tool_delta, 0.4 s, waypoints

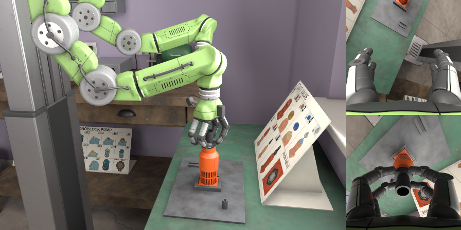R 97 419 872, 0 100 0, 73 0 69, 22, tips 19 -21 131, 18 17 131, -18 20 131, -18 -18 131. L 84 328 1182, -16 88 -44, -94 -27 -21, 126, tips 18 74 147, 18 -74 147, -18 -74 147, -18 74 147. Base. Camera 564, -1 34 94, 100 3 0

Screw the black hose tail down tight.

R503496451494496501522t500489501i500515501m500513501r500486501 L500500500500500500500 B500500500
